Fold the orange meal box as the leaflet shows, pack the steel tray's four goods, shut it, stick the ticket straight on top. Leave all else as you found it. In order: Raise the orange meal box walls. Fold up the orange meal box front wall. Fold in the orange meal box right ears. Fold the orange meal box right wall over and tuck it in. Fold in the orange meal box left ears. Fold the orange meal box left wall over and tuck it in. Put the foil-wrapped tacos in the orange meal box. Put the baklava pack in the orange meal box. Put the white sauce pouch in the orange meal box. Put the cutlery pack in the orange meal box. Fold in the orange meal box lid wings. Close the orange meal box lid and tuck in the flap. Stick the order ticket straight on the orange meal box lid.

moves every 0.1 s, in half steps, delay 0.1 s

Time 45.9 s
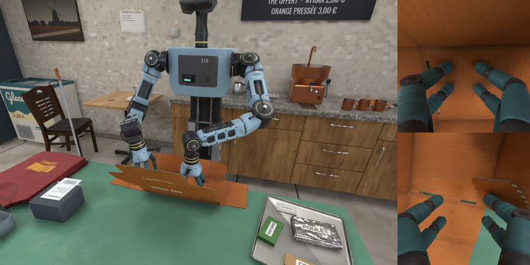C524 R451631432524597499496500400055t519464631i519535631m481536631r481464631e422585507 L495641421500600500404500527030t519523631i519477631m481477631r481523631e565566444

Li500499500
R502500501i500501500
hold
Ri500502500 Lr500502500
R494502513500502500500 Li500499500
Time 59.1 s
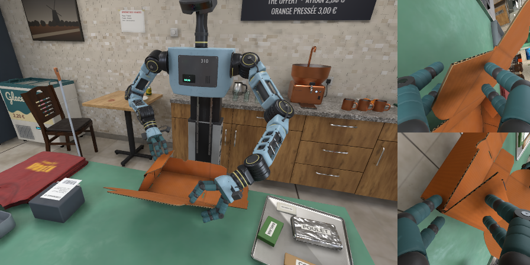C524 R459620453538572442535430437059t519462631i519538631m481538631r481462631e405575554 L502617371417548472445421526056t518536631i519464631m481464631r481536631e585567450

L495466527463548484500e506480487
L501464536463550484500e514478490
Ri500498500 L507464542463552484500e520476494
L511460551466552483500e528474496
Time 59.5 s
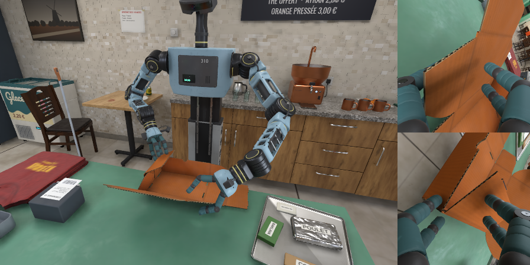C524 R459620453538572442535430437059t518462631i519537631m481538631r481462631e405575554 L501612376416551484450435557056t518536631i519464631m481464631r481536631e586564448

L513456562467552484500m500500499
L516452576472550485500
L522450589476548485500
Ri500499500 L527454601480548487500m500501500
